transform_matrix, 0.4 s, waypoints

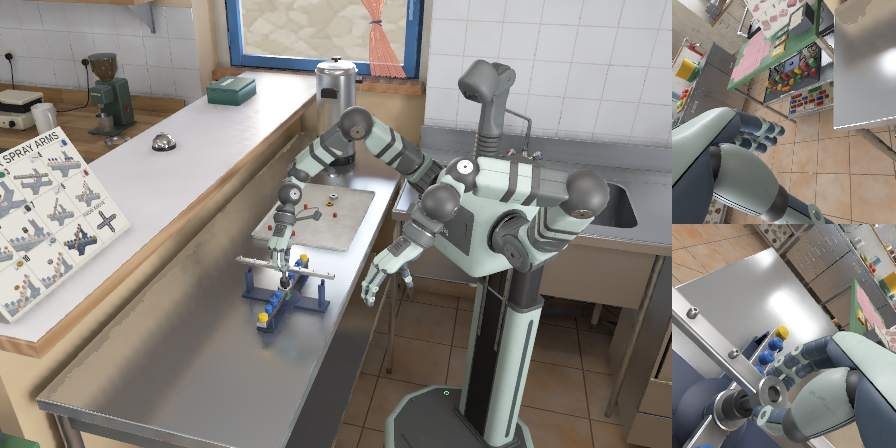R 533 -229 127, 0 4 -100, 70 71 3, 23, tips 13 20 104, 21 56 106, 5 56 105, -9 36 47. L 494 268 354, 0 0 -100, -100 0 0, 81, tips 13 10 103, 18 -89 104, 3 -89 105, -11 -90 102. Base. Camera 975 1039 1005, -38 -79 -49, -90 43 0
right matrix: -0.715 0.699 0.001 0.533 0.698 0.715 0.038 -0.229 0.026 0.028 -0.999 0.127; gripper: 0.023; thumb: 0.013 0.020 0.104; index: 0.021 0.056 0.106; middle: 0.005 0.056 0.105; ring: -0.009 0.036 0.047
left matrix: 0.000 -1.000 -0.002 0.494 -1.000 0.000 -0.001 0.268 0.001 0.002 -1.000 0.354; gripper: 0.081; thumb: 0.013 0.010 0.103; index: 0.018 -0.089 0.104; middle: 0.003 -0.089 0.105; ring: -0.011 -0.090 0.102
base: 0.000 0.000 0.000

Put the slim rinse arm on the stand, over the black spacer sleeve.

right matrix: -0.715 0.699 0.001 0.533 0.698 0.715 0.038 -0.230 0.026 0.028 -0.999 0.121; gripper: 0.010; thumb: 0.015 0.041 0.097; index: 0.018 0.043 0.102; middle: 0.005 0.048 0.102; ring: -0.009 0.036 0.046
left matrix: 0.000 -1.000 -0.001 0.494 -1.000 0.000 -0.001 0.268 0.001 0.001 -1.000 0.354
base: 0.000 0.000 0.001
